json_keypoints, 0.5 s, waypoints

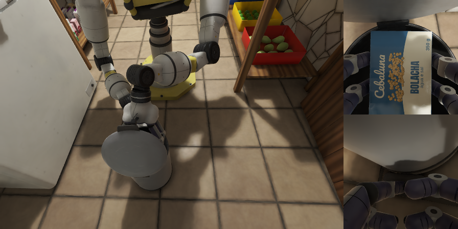R 666 -242 38, 53 22 -82, -9 -95 -31, 0, tips 0 0 235, 29 18 173, -29 18 173, -29 -18 173. L 826 -275 352, 50 -23 -83, -37 -93 3, 102, tips 29 63 234, 29 -64 235, -29 -63 235, -29 64 234. Camera 1180 -184 1072, -57 10 -82, 25 97 -5
{"right": {"points": [602.5, -268.9, 135.6, 667.3, -232.8, 40.8, 665.6, -251.8, 34.5], "thumb": [0.1, 0.4, 234.5], "index": [29.5, 18.0, 173.3], "middle": [-29.5, 18.3, 173.0], "ring": [-29.5, -18.2, 173.3]}, "left": {"points": [765.9, -247.9, 451.5, 803.8, -331.7, 353.3, 849.0, -219.0, 349.7], "thumb": [29.4, 63.5, 234.3], "index": [29.5, -63.7, 234.7], "middle": [-29.5, -63.2, 234.6], "ring": [-29.5, 64.0, 234.4]}}

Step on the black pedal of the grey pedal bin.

{"right": {"points": [602.2, -267.7, 121.2, 666.4, -232.2, 25.7, 664.6, -251.2, 19.6], "thumb": [1.0, -6.6, 238.5], "index": [29.5, 18.3, 173.3], "middle": [-29.5, 18.6, 172.9], "ring": [-29.5, -18.2, 173.4]}, "left": {"points": [764.7, -251.6, 429.9, 808.8, -325.7, 330.7, 846.9, -225.7, 330.7], "thumb": [29.4, 44.8, 231.7], "index": [29.5, -36.0, 230.6], "middle": [-29.5, -36.5, 230.6], "ring": [-29.5, 36.2, 229.8]}}
